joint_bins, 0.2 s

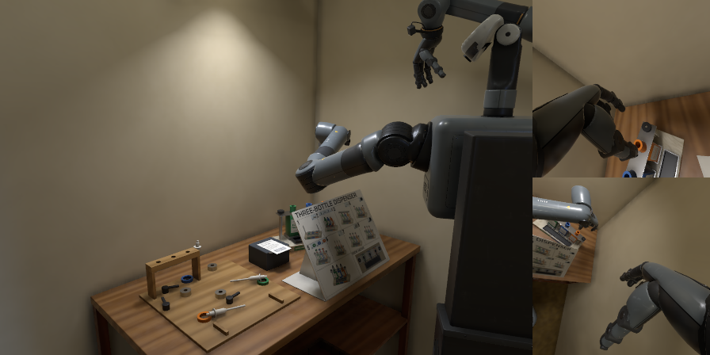R joints 143 30 -81 62 -69 104 -149, 388 116 690, -7 -39 -92, 89 39 -23, 96, tips 17 -13 122, 29 106 123, 6 107 125, -18 107 121. L joints 20 59 -3 96 56 -73 13, 619 453 304, 0 -2 -100, -100 1 0, 43, tips 17 -3 124, 27 -83 125, 6 -44 75, -13 -40 67. Torso joints 791. Base. Camera -967 267 653, 93 29 -23, 29 -96 -1

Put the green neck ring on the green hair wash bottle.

128 129 128 128 128 128 128 255 128 128 128 128 128 128 128 128 128 128 128 128 93 135 158 153 135 125 134 72 128 122 128 127 133 128 128 128 128 128 128 128 128 128 128 128
